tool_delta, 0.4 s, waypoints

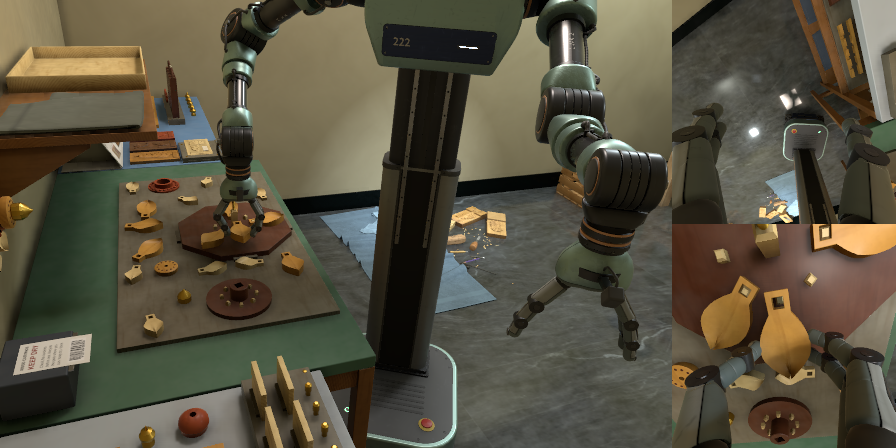R -210 649 1174, 0 100 0, 97 0 24, 46, tips 0 -31 145, 12 32 146, -12 31 147. L 349 458 569, 0 100 0, -98 0 19, 126, tips 0 75 145, 12 -74 147, -12 -74 147. Base. Camera 720, 2 47 88, 100 -5 0

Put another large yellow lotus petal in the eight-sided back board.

R501502508500500500485t500517495i500484497m500486497 L500500500 B500500500
